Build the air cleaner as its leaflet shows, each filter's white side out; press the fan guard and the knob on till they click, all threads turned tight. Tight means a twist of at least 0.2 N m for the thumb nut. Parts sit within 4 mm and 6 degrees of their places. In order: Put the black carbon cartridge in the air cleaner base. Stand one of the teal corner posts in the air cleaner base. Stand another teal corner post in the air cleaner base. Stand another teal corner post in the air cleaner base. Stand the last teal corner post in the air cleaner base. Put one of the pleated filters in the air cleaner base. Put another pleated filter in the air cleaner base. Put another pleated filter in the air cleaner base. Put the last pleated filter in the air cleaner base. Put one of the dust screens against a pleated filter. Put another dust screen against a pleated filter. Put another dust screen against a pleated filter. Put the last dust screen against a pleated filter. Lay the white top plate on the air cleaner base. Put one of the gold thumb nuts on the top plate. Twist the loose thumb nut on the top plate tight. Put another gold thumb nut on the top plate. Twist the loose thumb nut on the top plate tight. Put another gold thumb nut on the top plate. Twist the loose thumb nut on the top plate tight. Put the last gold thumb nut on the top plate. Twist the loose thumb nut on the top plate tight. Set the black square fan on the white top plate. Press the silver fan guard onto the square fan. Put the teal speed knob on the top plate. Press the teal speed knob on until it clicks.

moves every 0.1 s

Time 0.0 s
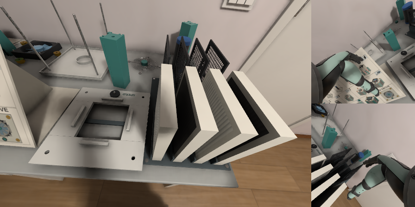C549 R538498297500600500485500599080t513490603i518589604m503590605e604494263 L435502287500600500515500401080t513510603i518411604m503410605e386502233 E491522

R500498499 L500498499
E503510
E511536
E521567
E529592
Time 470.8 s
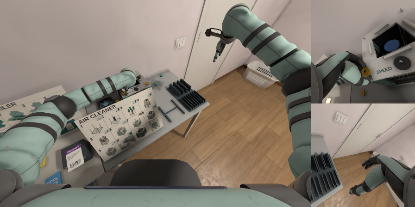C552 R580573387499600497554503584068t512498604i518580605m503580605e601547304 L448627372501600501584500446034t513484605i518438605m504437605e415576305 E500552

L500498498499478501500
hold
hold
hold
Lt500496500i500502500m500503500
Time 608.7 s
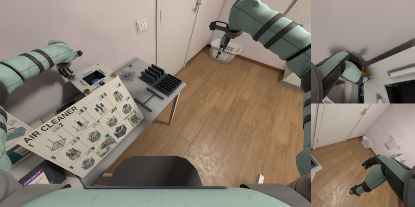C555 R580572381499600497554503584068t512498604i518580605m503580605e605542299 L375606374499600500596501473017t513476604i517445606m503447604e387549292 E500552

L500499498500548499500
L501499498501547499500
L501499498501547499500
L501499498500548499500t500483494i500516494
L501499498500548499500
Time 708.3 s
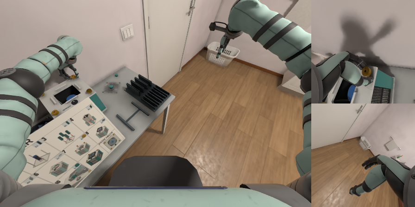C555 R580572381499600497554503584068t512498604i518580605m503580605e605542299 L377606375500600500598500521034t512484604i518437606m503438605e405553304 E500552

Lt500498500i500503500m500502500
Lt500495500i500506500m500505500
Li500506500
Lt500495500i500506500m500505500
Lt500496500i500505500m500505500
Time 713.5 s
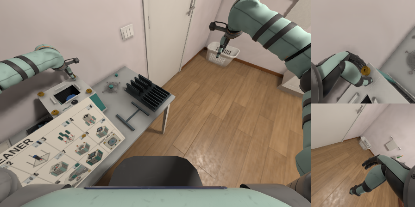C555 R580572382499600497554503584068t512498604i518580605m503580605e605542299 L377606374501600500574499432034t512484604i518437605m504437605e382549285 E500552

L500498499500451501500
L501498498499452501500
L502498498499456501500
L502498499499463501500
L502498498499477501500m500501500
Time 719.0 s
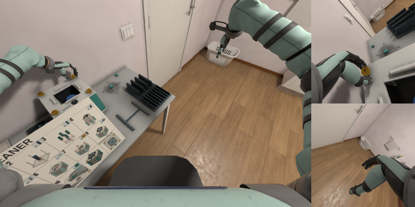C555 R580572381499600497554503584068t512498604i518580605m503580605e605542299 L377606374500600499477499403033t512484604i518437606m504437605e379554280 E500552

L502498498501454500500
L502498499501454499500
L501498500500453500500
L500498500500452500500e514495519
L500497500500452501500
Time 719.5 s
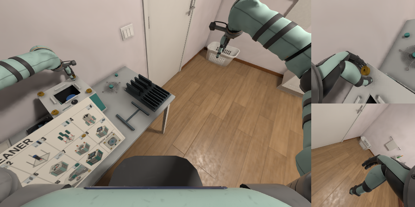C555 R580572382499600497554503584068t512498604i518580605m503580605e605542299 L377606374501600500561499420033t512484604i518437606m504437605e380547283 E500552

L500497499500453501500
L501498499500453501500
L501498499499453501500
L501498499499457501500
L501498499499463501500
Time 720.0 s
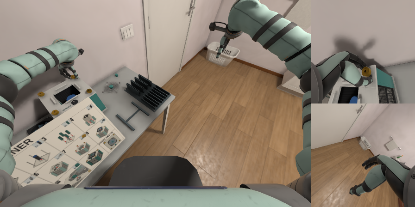C555 R580572381499600497554503584068t512498604i518580605m503580605e605542299 L377606375501600501599500487033t512484604i518437606m504437605e395550298 E500552

L502498497499477500500
hold
hold
L500499497
hold
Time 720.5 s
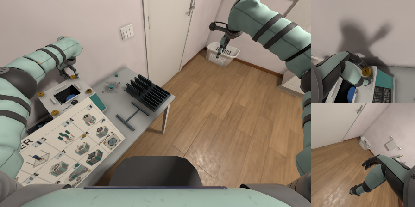C555 R580572381499600497554503584068t512498604i518580605m503580605e605542299 L377606375500600500599500515033t512484604i518437606m504437605e402551303 E500552

Lt501499501i500504500m500503500
Lt501496501i500507500m500505500
Lm500506500
Lt500495500i500506500m500506500
Lt500494500m500505500
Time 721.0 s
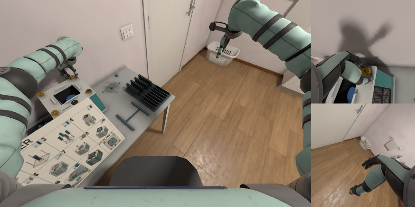C555 R580572381499600497554503584068t512498604i518580605m503580605e605542299 L377606375500600500599500515023t513480605i518444606m504444606e402551303 E500552

Lt500497499i500503499m500500499
Lt501491498i499507498m500501499
Lt501484495i499512496m500503498
Lt502481494i499514495m500505498
Lt502480493i499516494m500506498
L500498498500501500500i499516495
L500498498500513500500
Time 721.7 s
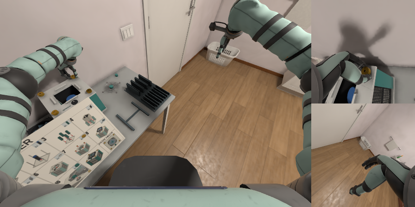C555 R580572381499600497554503584068t512498604i518580605m503580605e605542299 L377606375500600500599500511017t512476604i518446606m504447604e402551303 E500552

L500498498500527500500m500504499
L500498498500538500500t502482494i499515495e466492475
L500499498500544500500t502484495i499513496m500503499
L500499498500547499500t502486496i500512496
L501498498500547499500t501488497i500511497m500502500
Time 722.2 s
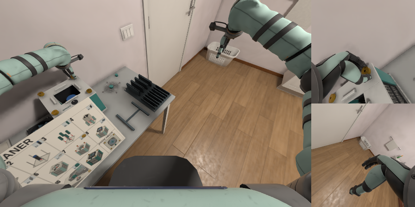C555 R580572381499600497554503584068t512498604i518580605m503580605e605542299 L377606375500600499579500439017t513476604i518445606m503447604e385548289 E500552

L501499498500547499500t500490497i500510497
L501499498500547499500i499509497m500501499
L501499498501547499500t500492498
L501499498501548499500i499510497m500502499
L501498498501547499500t501488497i499514496m500504499
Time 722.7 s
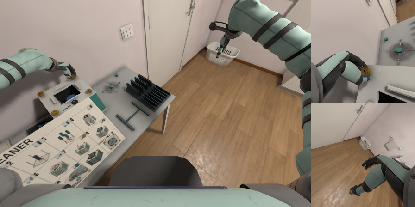C555 R580572381499600497554503584068t512498604i518580605m503580605e605542299 L377606375500600499502499400018t512476604i518444606m503446605e378550279 E500552

L501498498501546500500t502483494i499517494m501506498
L500498498500543500500
L501498498500537499500t502484495
L502498498501522499500i499516495m500505498
hold
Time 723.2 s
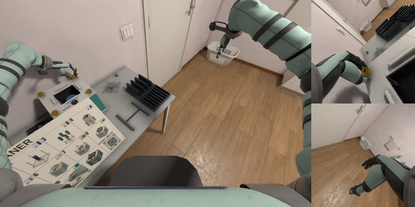C555 R580572381499600497554503584068t512498604i518580605m503580605e605542298 L377606374501600500444501417017t512476604i518445606m504447605e385557287 E500552

L501498497500501501500t502485495i499514495m500504498
Lt502486496i499513496
Lt501490497i500510497m500503499
Lt501496499i500504499m500501500
Lt500501500i500499500m500499500
Lt500501500
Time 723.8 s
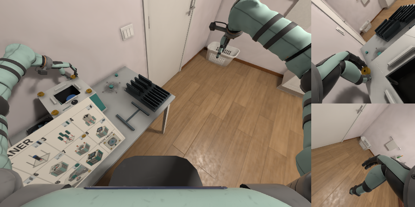C555 R580572381499600497554503584068t512498604i518580605m503580605e605542299 L377606375500600500444500417020t512477604i518443606m503445605e385557288 E500552

Lt500502500i500499500m500498500
Lt500502500i500498500m500498500
Lt500505500i500495500m500495500
Lt500506500i500494499m500493500
Li500496499
hold
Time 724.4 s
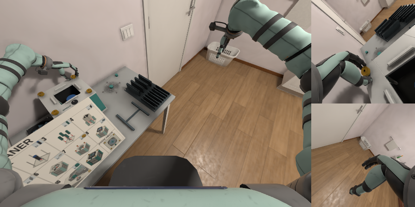C555 R580572381499600497554503584068t512498604i518580605m503580605e605542299 L377606375500600500444500417034t512484604i518437605m503437605e385557288 E500552

Lt501501500
Li500501500
L501497498500499500500
L501497498500487500500
L501498498500472500500e481490480
L501498498500462500500
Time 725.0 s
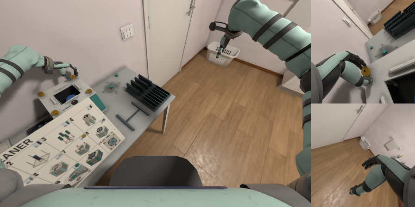C555 R580572381499600497554503584068t512498604i518580605m503580605e605542299 L377607374500600499470499405034t513484604i518438605m503437605e381555282 E500552

L501498498500457500500
L502498499501455500500
L502498499501454500500
L501497500501454500500
L501497500500454500500
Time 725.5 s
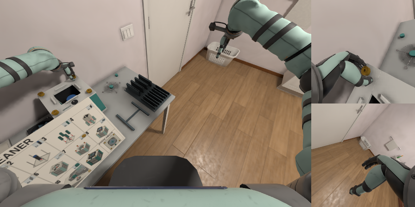C555 R580572382499600497554503584068t512498604i518580605m503580605e605542299 L377607375501600500553500415034t513484604i518438605m503437605e379546281 E500552

L501498499500453500500
L501498499500453501500
L500498499499453501500
L500497499499454501500
L502498499499458501500
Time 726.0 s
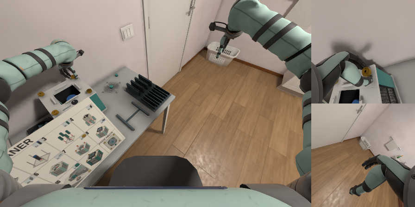C555 R580572381499600497554503584068t512498604i518580605m503580605e605542299 L377606375501600501598499478034t513484604i518438605m503437605e391548295 E500552

L502498499499464501500
L502498498499478501500
L502499496499492500500
hold
L500498497500500500500
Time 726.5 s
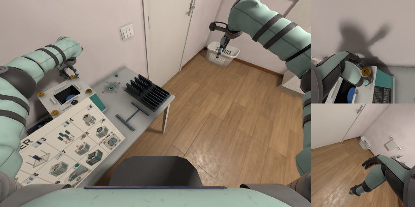C555 R580572381499600497554503584068t512498604i518580605m503580605e605542299 L377606375500600500599500513034t513484604i518438605m503437605e402551303 E500552

hold
hold
hold
L501498499
hold
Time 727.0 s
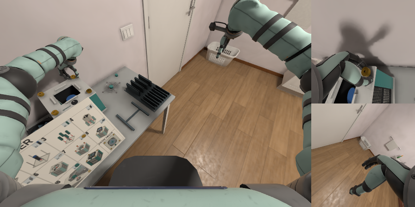C555 R580572381499600497554503584068t512498604i518580605m503580605e605542299 L377606375500600500599500513034t513484604i518438605m503437605e402551303 E500552

L500498498
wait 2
Lt500496500i500504500m500505500
hold
Lt500496500i500504500m500505500
Lt500497500i500504500m500505500
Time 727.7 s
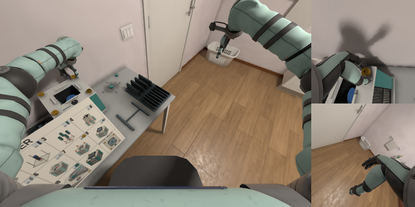C555 R580572381499600497554503584068t512498604i518580605m503580605e605542299 L377606375500600500599500513026t513480604i518442605m503442605e402551303 E500552

Lt500497500i500504500m500505500
Lt500497500i500504500
Lt500497500
Lt500495499i500503499
Lt501487496i499508497m500504498
Lt502481494i499512496m501506498
Lm501506498
Lt502481494i500513496m501506498
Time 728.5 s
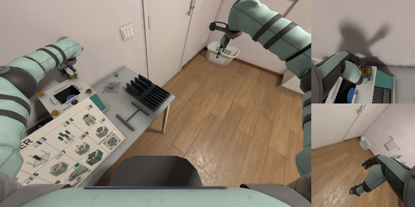C555 R580572381499600497554503584068t512498604i518580605m503580605e605542299 L377606375500600500599500513018t513477604i518446605m504447605e402551303 E500552

L500498498500507500500
L500498498500520500500e479493487
L500498498500532500500m500506498
L500498498500541499500
L500498498500545499500
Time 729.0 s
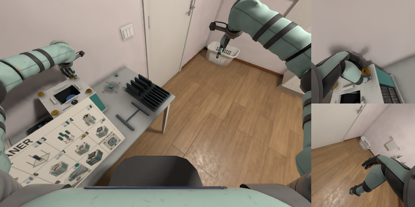C555 R580572381499600497554503584068t512498604i518580605m503580605e605542299 L377606375500600499592500461017t513477604i519446605m504448605e390548294 E500552

L500499498501546499500
L501499498501546499500
L501498498500546500500
L501499498500546500500e489500485
L501499498500546499500
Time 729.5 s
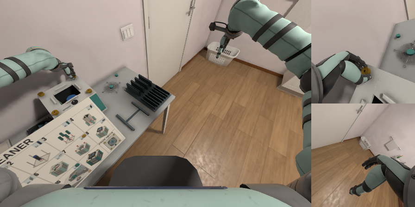C555 R580572382499600497554503584068t512498604i518580605m503580605e605542299 L377607375500600499529499404017t513476604i519445605m503447605e379547281 E500552

L500498498500546499500
L500498498500546499500t501483494
L500498498501544499500
L500498499501539499500
L501498498501529500500
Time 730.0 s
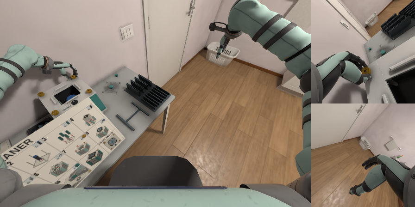C555 R580572381499600497554503584068t512498604i518580605m503580605e605542299 L377607375500600499457499410017t514476604i519445605m504448605e382555285 E500552

L501498498501514500500
L501498498500504500500
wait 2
Lt501491498i499508498m500503499
Lt500499500i500501500m500501500
Lt500501500i500499500m500499500
Lt500501500i500498500m500498500
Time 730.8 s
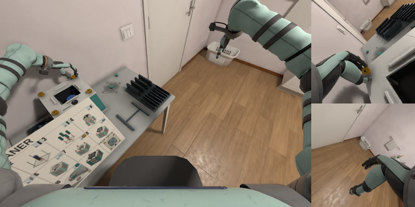C555 R580572381499600497554503584068t512498604i518580605m503580605e605542299 L377607375500600500446500416021t514478604i519443606m503446605e385556288 E500552

Lt500502500i500498500m500498500
Lt500502500i500498500m500497500
Lt500506500i500495500m500492500
Lt499505500i499496500
hold
hold
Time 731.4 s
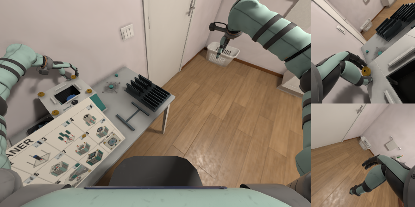C555 R580572382499600497554503584068t512498604i518580605m503580605e605542299 L377607375500600500446500416033t513483604i518438606m503438605e385556288 E500552

hold
hold
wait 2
L501498498500493500500
L501498498500478500500
L500498498500465500500
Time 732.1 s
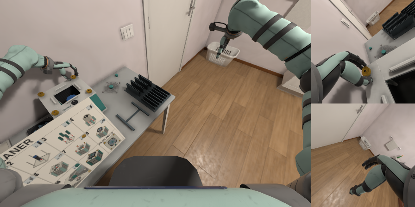C555 R580572381499600497554503584068t512498604i518580605m503580605e605542299 L377607375500600499467499406033t513484604i518438606m503437605e382555284 E500552

L501498498500457500500
L502498498501453500500
L502498499501451500500e502481504
L501498500501451500500
L501498500500450500500
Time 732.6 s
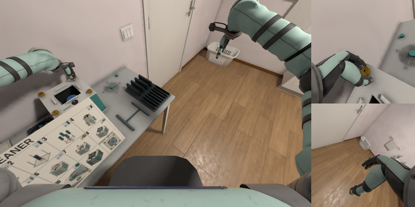C555 R580573382499600497554503584068t512498604i518580605m503580605e605542299 L377607375501600500545500411033t513484604i518438606m503437605e379546282 E500552

L500498500500450500500
L500497500500450501500
L500497499499453501500
L501498498499458501500
L502498498499468501500
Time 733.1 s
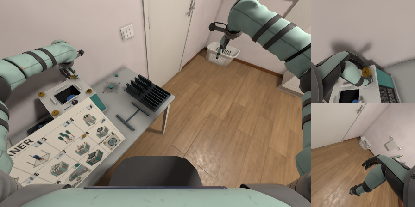C555 R580573382499600497554503584068t512498604i518580605m503580605e605542299 L377607375501600501599499484033t513484604i518438606m503437605e392548295 E500552

L502498498499484501500
hold
hold
hold
Lt500495500i500506500m500505500
